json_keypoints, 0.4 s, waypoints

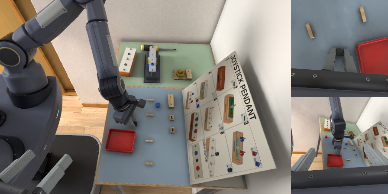R 330 -192 1121, 32 89 -32, 90 -18 40, 110. L 490 56 817, 30 -11 -95, -37 -93 -1, 17. Base. Camera 543 -302 1524, -1 57 -82, 100 4 1
{"right": {"points": [292.0, -299.2, 1159.2, 271.9, -180.6, 1094.9, 388.6, -203.5, 1147.4]}, "left": {"points": [453.6, 69.4, 930.1, 483.2, 38.8, 816.4, 496.6, 73.0, 816.7]}, "base": [0.0, 0.0, 0.000]}

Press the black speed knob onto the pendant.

{"right": {"points": [291.9, -299.1, 1159.3, 272.0, -180.5, 1094.8, 388.5, -203.4, 1147.6]}, "left": {"points": [442.7, 111.7, 977.5, 477.2, 91.9, 863.8, 482.8, 111.3, 863.9]}, "base": [0.1, 0.0, 0.000]}
